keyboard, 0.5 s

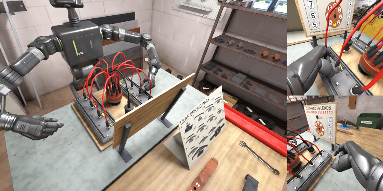R -346 503 346, 35 72 60, 87 -1 -49, 14, tips 15 27 125, 15 68 125, 6 43 74, -10 41 66, -21 39 59. L 14 647 754, -67 69 -28, -37 2 93, 13, tips 15 -27 124, 15 -67 125, 7 -43 72, -10 -40 62, -21 -39 56. Base. Camera 764, 3 68 73, 100 -5 0

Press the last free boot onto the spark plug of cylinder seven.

R> x1 L> d69 r52 w59 x1 middle -1 0 1 ring 0 0 3 little -1 0 3
